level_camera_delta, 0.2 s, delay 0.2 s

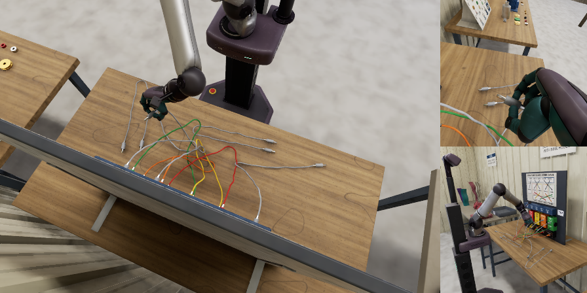R -225 760 409, -25 92 -31, -78 0 63, 1, tips 17 35 105, 19 58 108, 7 45 63, -10 43 56, -22 41 51. Base. Camera 998, 0 93 37, 100 0 0

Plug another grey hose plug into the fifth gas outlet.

R487439403499456500499t504520488i504480487m500500500r500499500l501499500 B500500500
